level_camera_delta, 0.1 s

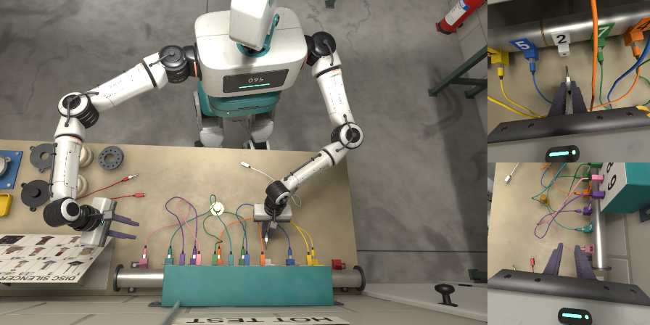R -267 992 96, 42 90 -7, -14 -1 -99, 30. L 193 1145 101, 0 91 -42, -100 1 0, 13. Base. Camera 1214, 9 94 32, 100 -9 0

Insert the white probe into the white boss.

R500500500 L500500480500500500490
